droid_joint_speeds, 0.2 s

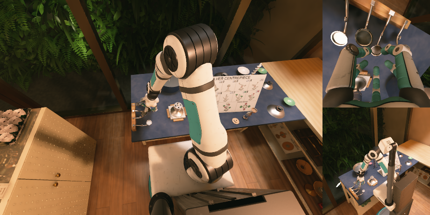R joints -21 31 123 23 15 32, 502 195 126, 16 17 -97, 83 -55 4, 47, tips 0 -32 147, 30 -10 146, 18 26 146, -18 26 147, -29 -10 146. Torso joints 745. Base. Camera 10 178 896, 52 -8 -85, -14 -99 0

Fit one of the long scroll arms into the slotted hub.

[-0.01, 0.03, -0.02, -0.02, 0.00, -1.71, 0.70, 0.000, 0.000, 0.000, 0.000, 0.000, 0.000, 0.000, 0.000, 0.000, 0.000, 0.000, 0.000, 0.000, 0.000, 0.000, 0.000, 0.000, 0.000, 0.00]
